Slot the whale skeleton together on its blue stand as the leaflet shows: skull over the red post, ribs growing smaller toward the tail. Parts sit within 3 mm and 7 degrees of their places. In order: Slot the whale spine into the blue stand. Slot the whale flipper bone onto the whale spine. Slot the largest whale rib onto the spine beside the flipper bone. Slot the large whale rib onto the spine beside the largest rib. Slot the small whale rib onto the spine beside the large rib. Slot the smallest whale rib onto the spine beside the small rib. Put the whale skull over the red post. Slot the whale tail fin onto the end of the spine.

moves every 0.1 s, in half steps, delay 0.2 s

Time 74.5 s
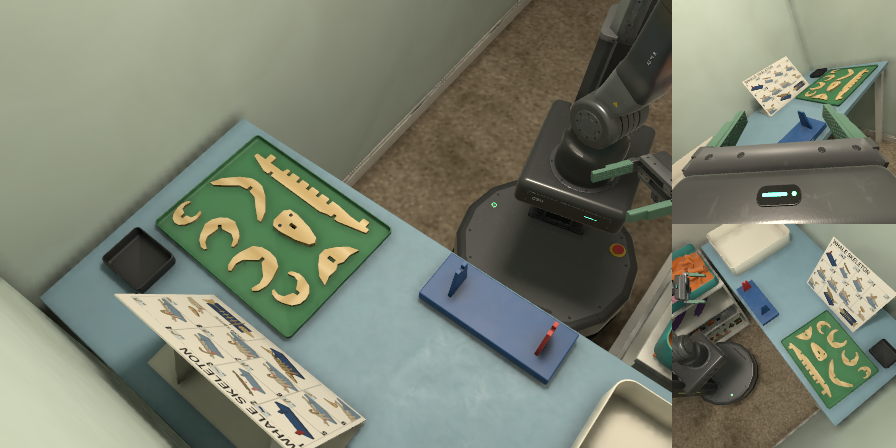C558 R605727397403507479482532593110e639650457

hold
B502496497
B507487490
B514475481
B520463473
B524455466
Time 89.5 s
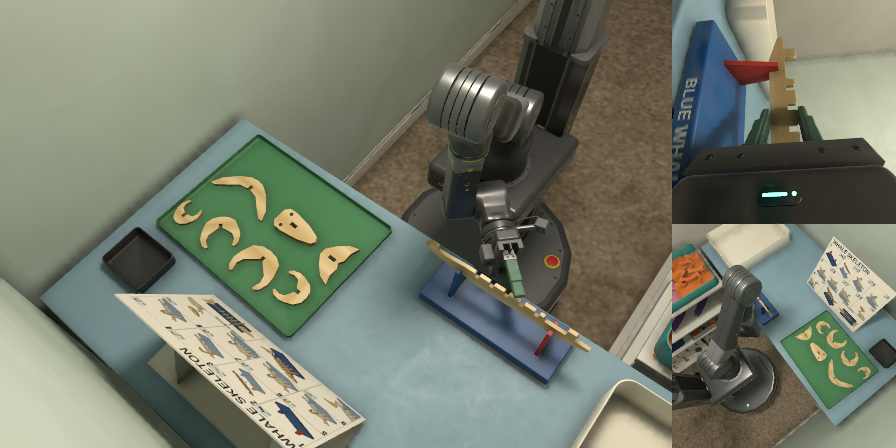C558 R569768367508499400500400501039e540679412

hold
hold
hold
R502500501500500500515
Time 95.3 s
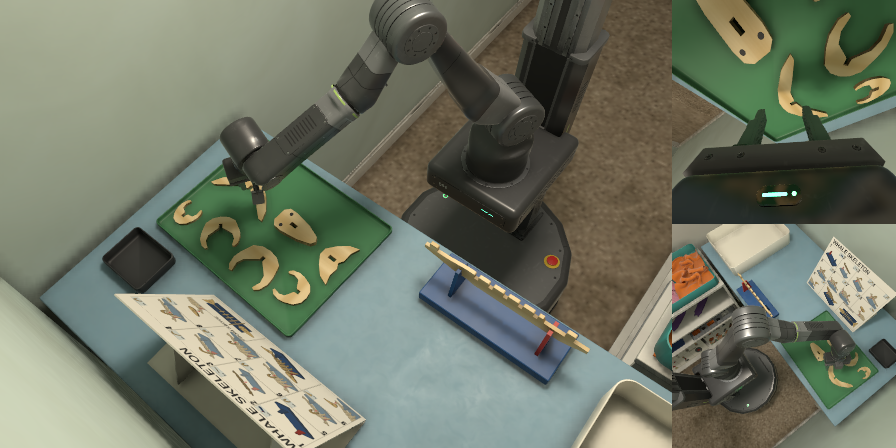C558 R438776449491595530405500470052e519671449

hold
R503498500
hold
hold
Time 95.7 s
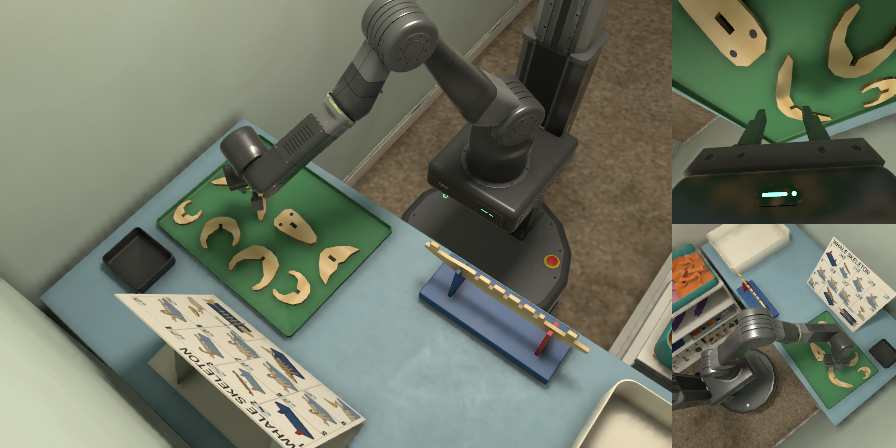C558 R437780450491594532404500471052e517673448

hold
hold
R503498500
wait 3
R503498500
hold
hold
R502512504500500500491
R501528506
R500538507
R501542508
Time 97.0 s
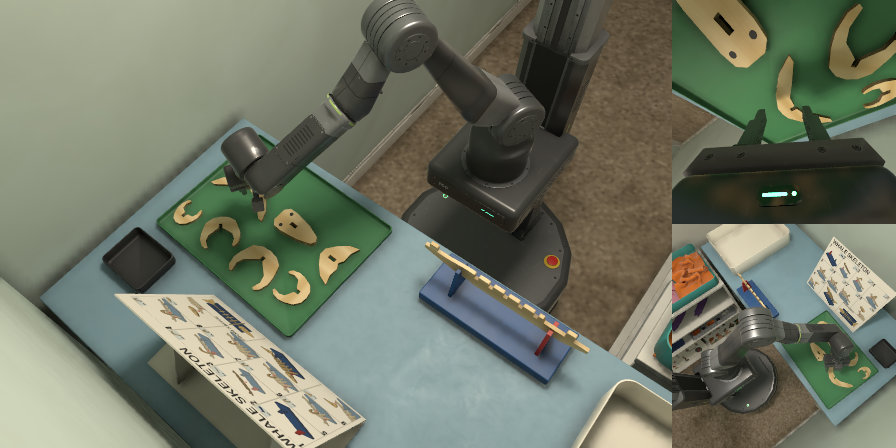C558 R437783450491594532404500471052e517673448

R503536507
R502526501
R503518500499498502500
R503516500
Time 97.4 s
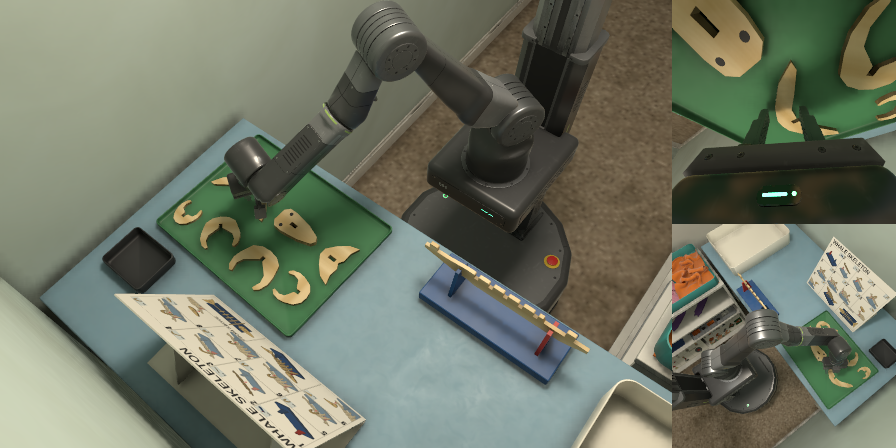C558 R437791451491594532404500471043e512677447

R502508501
hold
hold
R502502501500500500471
hold
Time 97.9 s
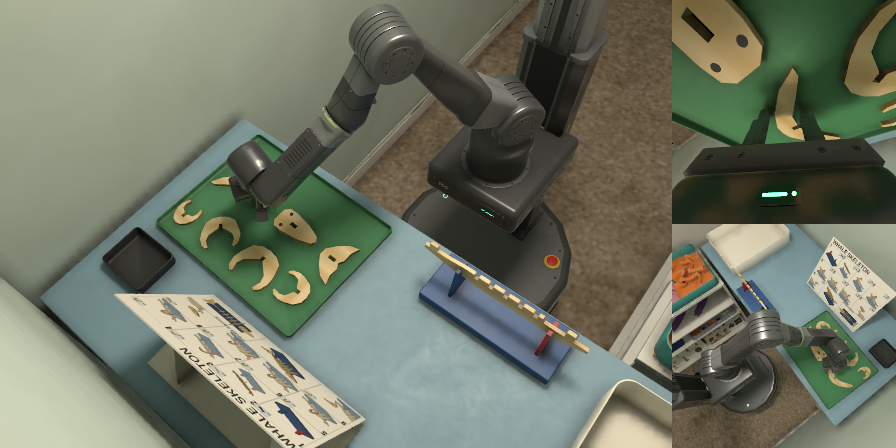C558 R437794451490595531404500471043e511678446

hold
hold
hold
hold
R502492501
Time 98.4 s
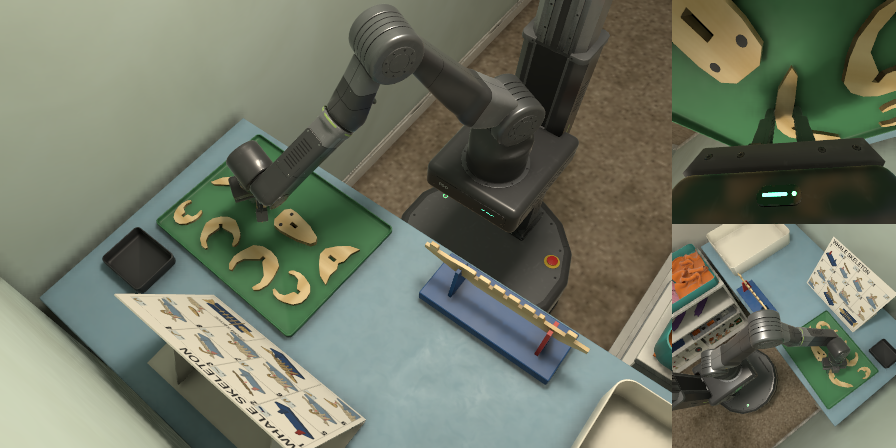C558 R437794451490595531404500471026e511678446

R502478501
R503464500
R503464500
R503474500
hold
